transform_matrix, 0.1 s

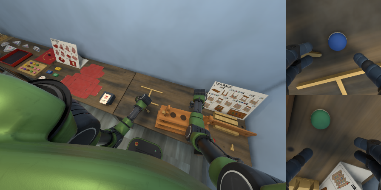R 599 -324 862, 21 -9 -97, 81 57 13, 66, tips 0 -42 145, 12 40 146, -12 41 146. L 456 174 844, -1 -3 -100, 45 89 -3, 65, tips 0 42 145, 12 -41 147, -12 -41 146. Base. Camera 98 22 1720, 48 17 -86, 33 -94 0
right matrix: -0.540 0.815 0.210 0.599 0.820 0.566 -0.085 -0.324 -0.188 0.126 -0.974 0.862; gripper: 0.066; thumb: 0.000 -0.042 0.145; index: 0.012 0.040 0.146; middle: -0.012 0.041 0.146
left matrix: -0.893 0.451 -0.011 0.456 0.451 0.892 -0.025 0.174 -0.002 -0.027 -1.000 0.844; gripper: 0.065; thumb: 0.000 0.042 0.145; index: 0.012 -0.041 0.147; middle: -0.012 -0.041 0.146
base: 0.000 0.000 0.000

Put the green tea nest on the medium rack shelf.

right matrix: -0.736 0.674 0.062 0.581 0.675 0.738 0.002 -0.316 -0.044 0.044 -0.998 0.842; index: 0.012 0.041 0.146; middle: -0.012 0.042 0.146
left matrix: -0.893 0.450 -0.011 0.456 0.451 0.892 -0.025 0.175 -0.001 -0.028 -1.000 0.844; middle: -0.012 -0.041 0.147
